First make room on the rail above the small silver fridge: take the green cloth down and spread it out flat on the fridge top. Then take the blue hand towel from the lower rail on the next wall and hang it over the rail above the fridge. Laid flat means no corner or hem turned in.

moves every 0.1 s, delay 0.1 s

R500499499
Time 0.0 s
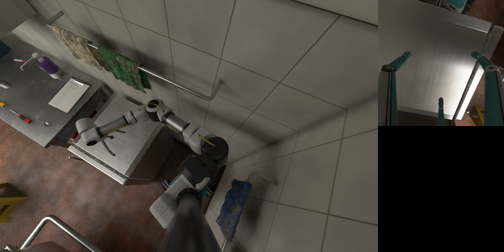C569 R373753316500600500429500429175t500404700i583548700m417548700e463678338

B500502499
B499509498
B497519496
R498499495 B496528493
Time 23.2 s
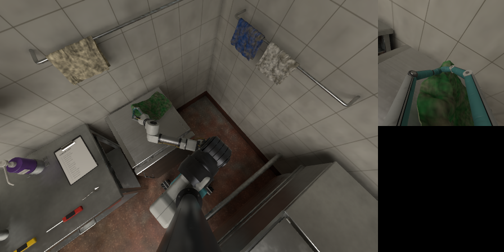C569 R399763381435542564572506569000t500497700i507501701m499507700e532745305

B507556517
B506550515
B505544513
B504537512
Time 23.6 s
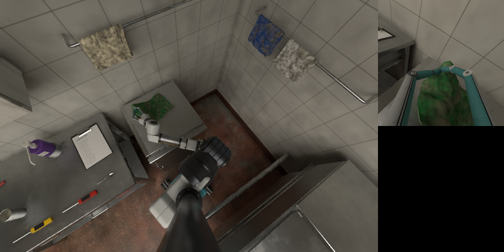C569 R400763383435542564572506569000t500497700i507501701m499507700e533745306

B503529509
B502521506
B502513504
hold
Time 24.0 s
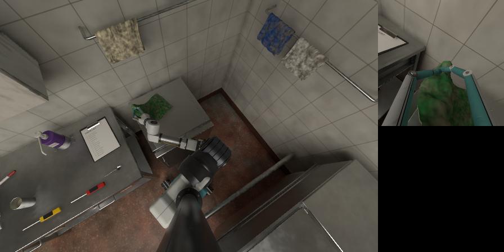C569 R400763383435542564572506569000t500497700i507501701m499507700e532745306

hold
hold
hold
hold
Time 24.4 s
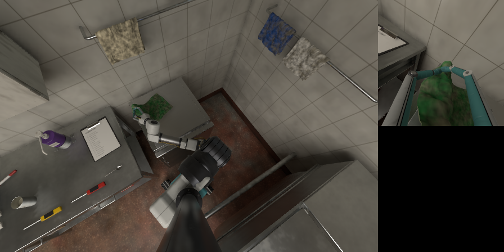C569 R399763382435542564572506569000t500497700i507501701m499507700e529745304

hold
hold
hold
hold
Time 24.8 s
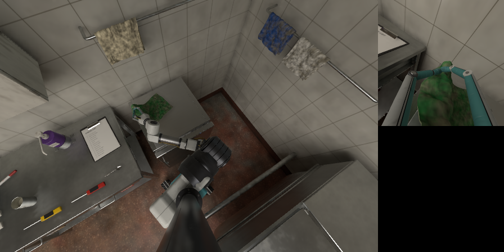C569 R399763382435542564572506569000t500497700i507501701m499507700e529745303

hold
R490508492498502500500
R480518486496505501500
R472525481494507501500e464503476
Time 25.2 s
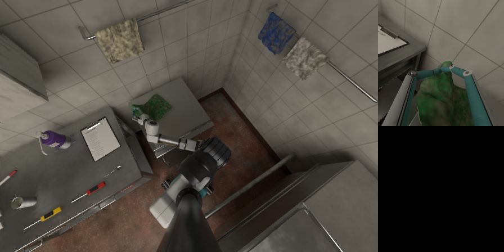C569 R397765381436542564573507568000t500497700i507501701m499507700e527745302

R471527481494507501500t500514495m513486493e462501475
R475529483494507501500t500505497i489497495m504491496e461499468
R479531486494508501500t500487499i506507498m488501499e462498466
R484533488493508501500t500477500i517513499m477507500
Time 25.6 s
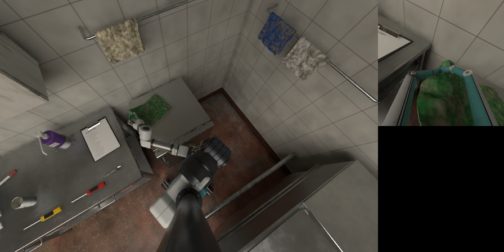C569 R388775375441546566578513561000t500496700i507501701m499507699e515746293

R489534491493508502500t500474500i519515499m475508500
R493530494494508502500t500485500m484507501
R496525495496506501500i505503500m494503500
R498516494497504501500m500501500
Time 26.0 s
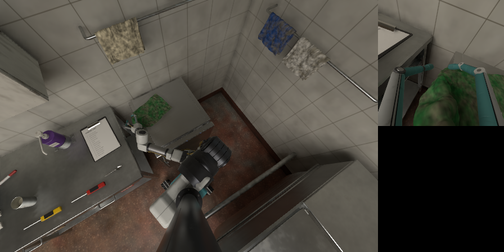C569 R385787373447550568584519552047t500470699i526515699m474515699e505745285

R502511495m501500500
R503507495
R504505494
R506503489
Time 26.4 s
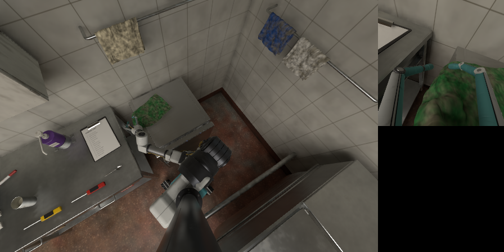C569 R385791372448552568585521549046t500470699i526515700m475515699e503744283

R509502483500499499500
R516500473499499498500e518505485
R521499464498499497500e523506478
R525498459497500497500m499500500e526505473
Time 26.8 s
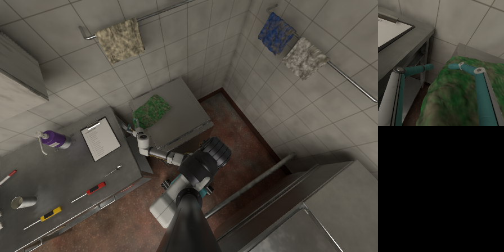C569 R389792365448553567585520549046t500470699i526515700m475514699e506745279

R526498457497500497500e526504470
R526497457497499497500m499501500e526503470
R526498457497499496500m500502500e526502472
R526498457e528502478
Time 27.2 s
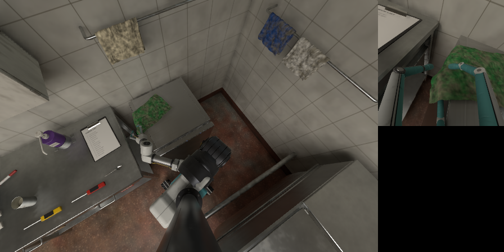C569 R398792351450557565585519549046t500470699i526515700m474513699e515747269

R526496459498500497500m500503500e528500480
R524483466498499497500e526500486
R521468476m499504500e521500491
R518456489499499499500e515500496
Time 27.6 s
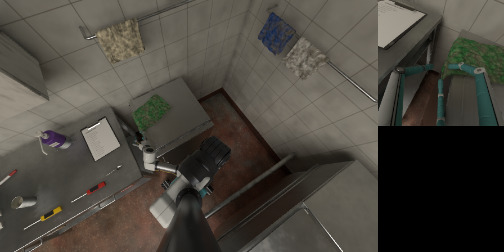C569 R407789338452561563586517549046t500470699i526515700m475515699e525747262

R515454502m500501500e507500501
R513462521498500498500m500499500e499502512
R512474539496500497500e493503525
R512486554495500496500e490504537
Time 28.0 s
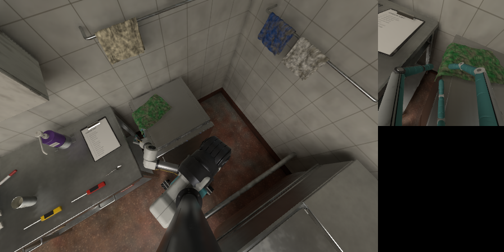C569 R412775341453563562586517549047t500470699i526515700m474516699e528748262

R512494563494499496500m501499500e489503544
R512498566494499496500e489501549
R512498567494499496500e490499552
R512498567494500496500e490496553
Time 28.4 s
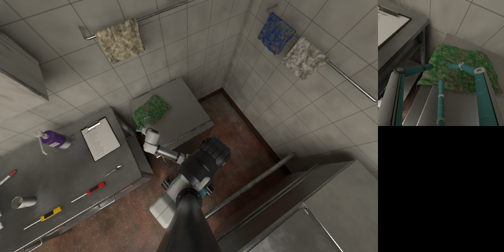C569 R416774362455569556586516548046t500470699i526515700m475515699e525749276

R513498567494500496500e490494554
R513498567494500496500e490491554
R513499565495500496500e490488553
R513502559495500496500
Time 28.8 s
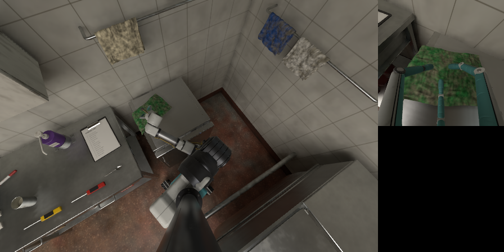C569 R421774385458575551587516547046t500470699i526515700m475515699e521747294

R513507551496500497500
R513514540
R514520531
R514524524
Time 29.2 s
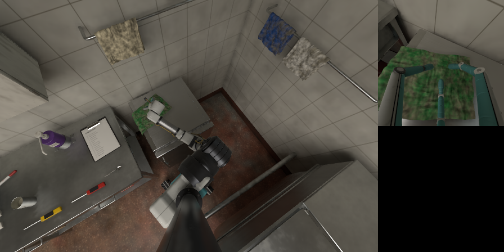C569 R426779402461579547587515547046t500470699i526515700m475515699e519743308

R513525520e510497511
R509518513
R505508506
hold
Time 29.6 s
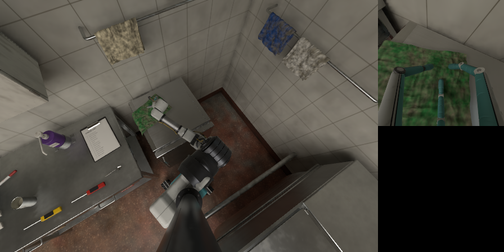C569 R430787409461579548587515547046t500470699i526515700m475515699e522742311

Rm499500500
hold
Rm498501500
hold
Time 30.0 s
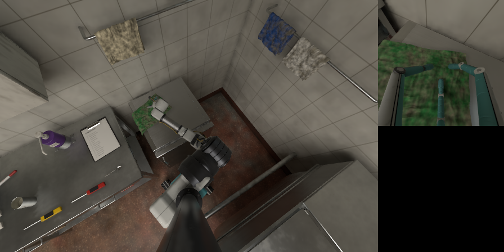C569 R430787409461579548587515547045t500470699i526515700m476514699e522742311

R500499498m498501501
Rm498501501
R499500498
Rm497501501
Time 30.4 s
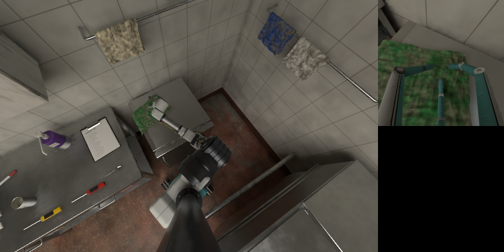C569 R430787409461579548587515547045t500470699i526515700m476514699e522742311

hold
Rm496501501
hold
hold
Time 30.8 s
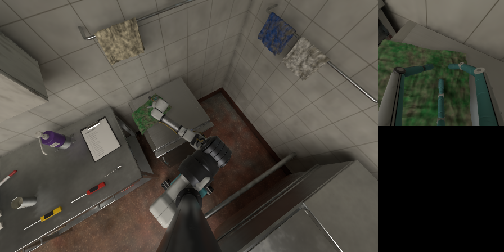C569 R430787409461579548587515547045t500470699i526515700m476514699e522742311

R500501499m495501501
R501502499
R502502500m495502501
R507502502m494502501
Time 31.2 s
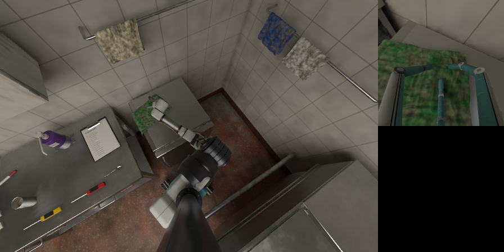C569 R430787410461579548587515547045t500470699i526515700m476514699e522742311

R513502504
R521502508m493504502
R529502511
R535502514m492506503
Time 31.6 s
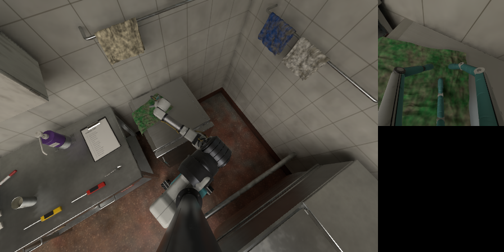C569 R435787412461579548587515547044t500470699i526515700m477512698e525742312

R540502516m491506503
R542502516m490507503
R543503517m489508503
R543503517m489508502
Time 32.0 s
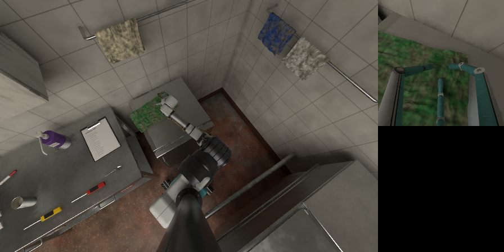C569 R448787418461579548587515547043t500470699i526515700m478512699e533742313

R544503517m487509503
R544503517
R543503517m485509503
R536503514m485510503
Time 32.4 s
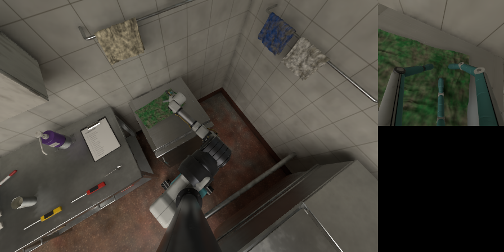C569 R462787424461579548587515547043t500470699i526515700m478512699e542740315

R522503508m484510503
Rm484510503
Rm483510503
Rm483511503
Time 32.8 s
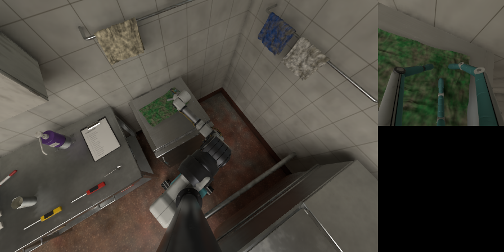C569 R469787427461579548587515547044t500470699i526515700m477513699e547739316

Rm482511503
R501488499t500499500i501500500m481511503
R501468498m480511502
R501452496503499498500
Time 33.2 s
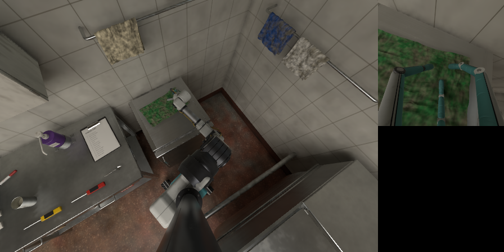C569 R469785427461579548587515547052t500470699i526515700m469519701e547739316

R501446492507497495500m501499499e511494507
R500450488512495491500m512492499e513495504
R499456486515494488500m514491499e513497501
R499460486518494487500m510494499e512498498
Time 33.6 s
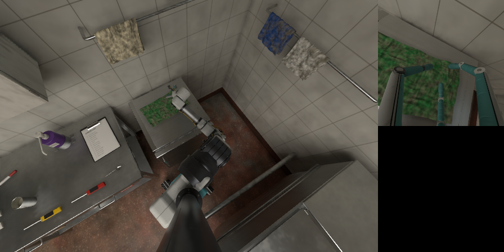C569 R469768424465577554586504551054t500469699i526515700m466519701e550738318

R499462485518494487500e513498498
R499463484518493487500
R500463485518493487500
R500463485518493486500
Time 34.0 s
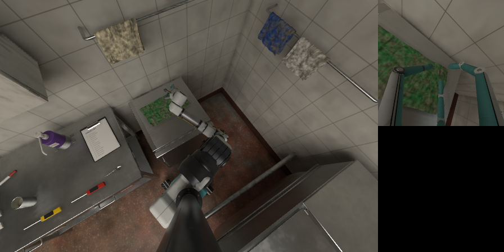C569 R470754420472569567580479556048t500469699i526515700m473515700e554737317

R500464485518494486500
R500464485518494486500e515493504
R500464485519493487500
R500464486519493487500
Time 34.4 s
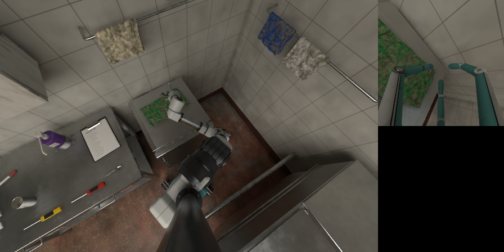C569 R470741417477557579570454554048t500469699i526515700m473515700e558736317

R500464486518493487500
R500464486518494486500e516490508
R501464486518494486500e518488509
R501465485518493487500e519487509
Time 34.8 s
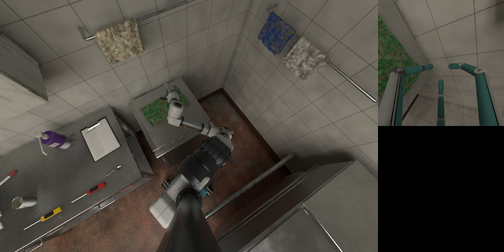C569 R470728413478542588556432547048t500469699i526515700m473515700e563733319

R501465486518493487500e520486509
R501464486519493487500e520485510
R501464486519494486500e520483510
R501471488515495489500
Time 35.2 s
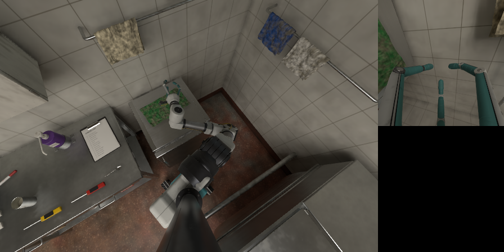C569 R471715409476526594540415534048t500469699i526515700m473515700e568728323

R500482493509497493500
R500492496
hold
hold
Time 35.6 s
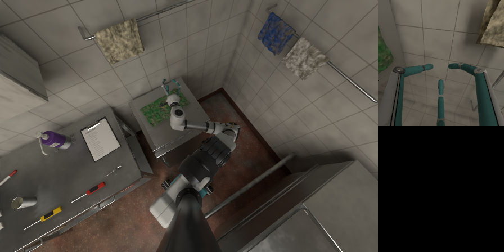C569 R471709407475518595532409526048t500469699i526515700m473515700e572725325

hold
B500498499
B500492496
B499484492
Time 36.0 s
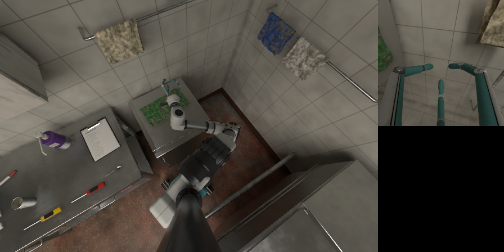C569 R471708407475518595532409525048t500469699i526515700m473515700e572725325

B498475488
B498467483
B498459479
B497453476
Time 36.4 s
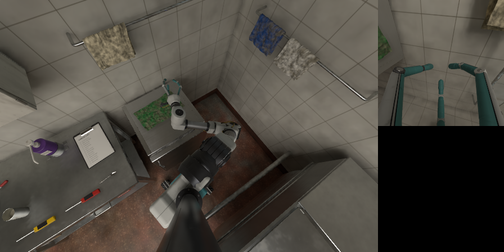C569 R473708409475518595532409525048t500469699i526515700m473515700e573725327

B496448474
B496444472
R501499499 B495441469
B495439468
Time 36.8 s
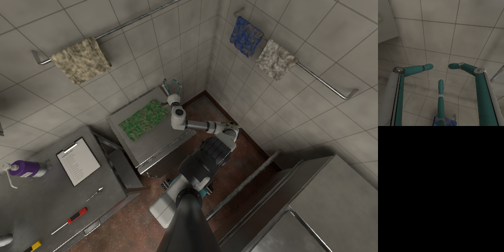C569 R472709408475518595532409526048t500469699i526515700m473515700e571725325

B495437467
B495436467
B495436467
B495438468
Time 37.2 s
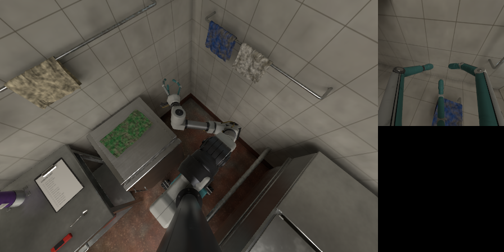C569 R471709408475518595532409526048t500469699i526515700m473515700e570725324

B496441470
B496446472
B496451475
B497457478
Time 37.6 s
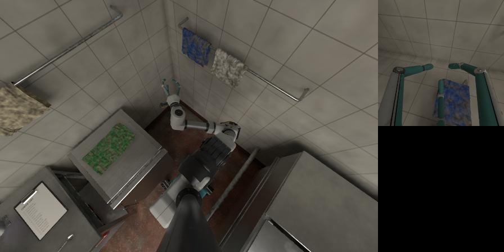C569 R470709406475518595532409526048t500469699i526515700m473515700e568725322

B498464481
B498472485
B499479489
B499487494
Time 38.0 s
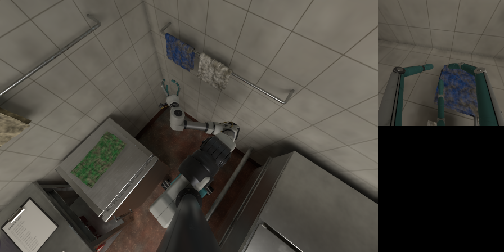C569 R469709405474518595532409526048t500469699i526515700m473515700e568726322

hold
hold
R501496497501501500500 B500500500
R517487502503505503500
